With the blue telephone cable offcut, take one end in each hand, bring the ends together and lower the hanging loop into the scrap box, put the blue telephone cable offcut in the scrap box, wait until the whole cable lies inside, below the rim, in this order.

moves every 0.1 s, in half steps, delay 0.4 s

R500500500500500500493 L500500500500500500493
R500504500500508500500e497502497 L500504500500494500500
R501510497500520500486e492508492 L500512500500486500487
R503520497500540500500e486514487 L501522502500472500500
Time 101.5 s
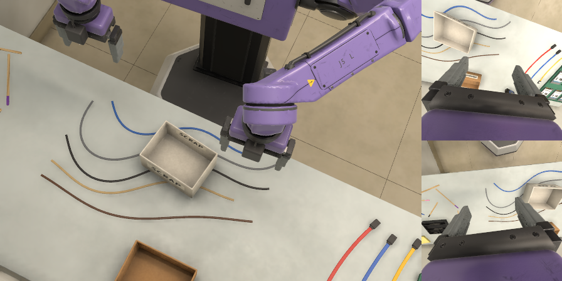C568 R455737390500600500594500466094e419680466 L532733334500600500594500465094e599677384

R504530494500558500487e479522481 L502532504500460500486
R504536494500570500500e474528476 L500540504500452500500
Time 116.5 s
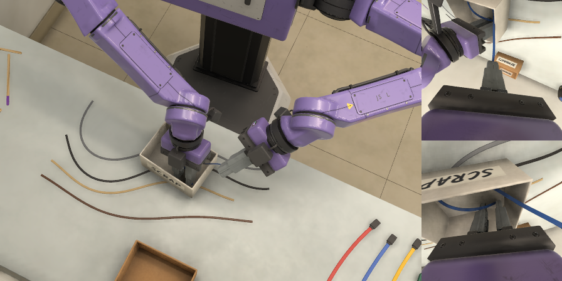C568 R501788338498594467586484452020e447699408 L519756333428565475561541432000e636719379

R439422546497496497500e429466568
R421440554496496495500e413478577
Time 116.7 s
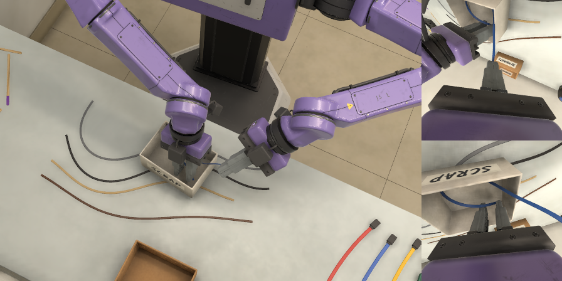C568 R502779340499594466586484452020e446694412 L519756333428565475561541432000e636719379

R409454557495496493500e404490585
R406460560497496493500e404502591
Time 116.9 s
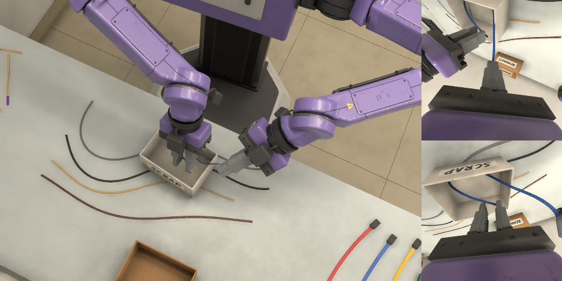C568 R499770343499594466586483452020e442690417 L520756333428565475561541432000e636719379

R410460565498496494500e409508596
R417460571498498494500e417514601
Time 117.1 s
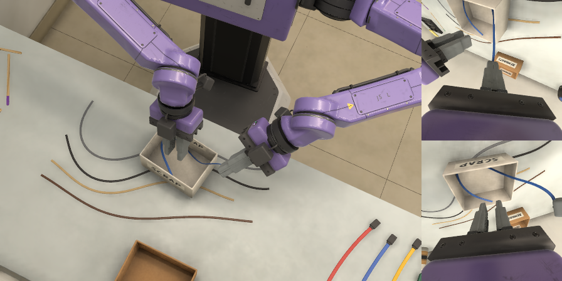C568 R495765346500593465587482454020e439689420 L520756333428565475561541432000e636719379

R430462574498502496500e429518598
R440468574500504496500
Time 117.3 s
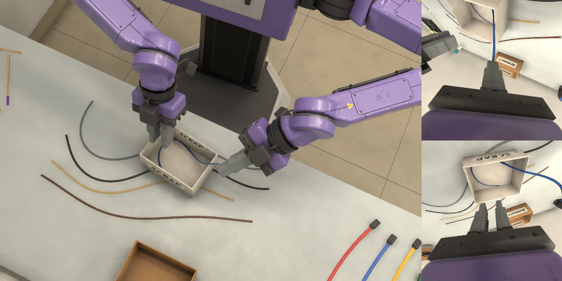C568 R487761352503593463587479455020e430687427 L519756333428565475561541432000e636719379

R456474565
R469482550503502497500
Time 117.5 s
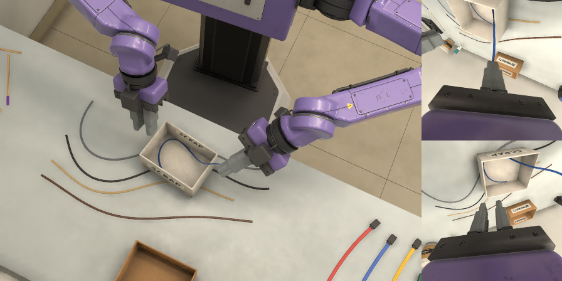C568 R477756359505592461587477457020e418689440 L519756333428565475561541432000e636719379

R483490531
R493498514502502499500
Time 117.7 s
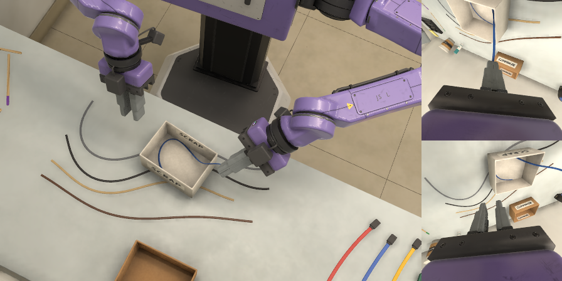C568 R472753365506592460586475456020e413691449 L519756333428565475561541432000e636719379

R497500503
hold
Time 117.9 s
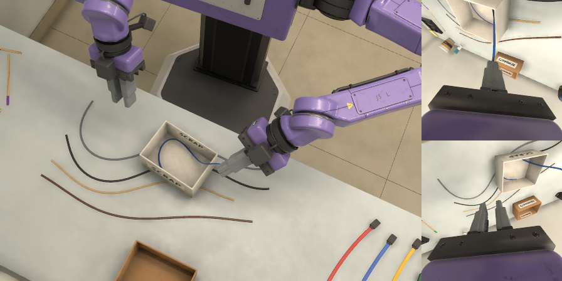C568 R469751370507592460586474455020e410692455 L519756333428565475561541432000e636719379

hold
L487504501496502495500
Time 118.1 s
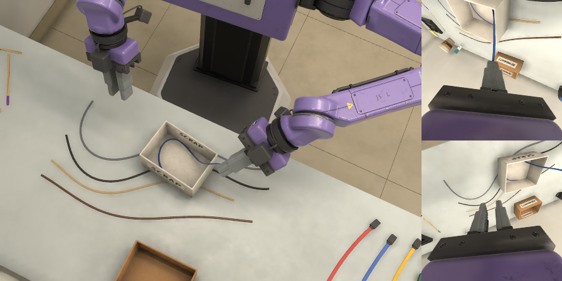C568 R468751372508592461585474455020e409693457 L519756333428565475561541432000e636719379

L474510500494504492500
L452520501493506483500
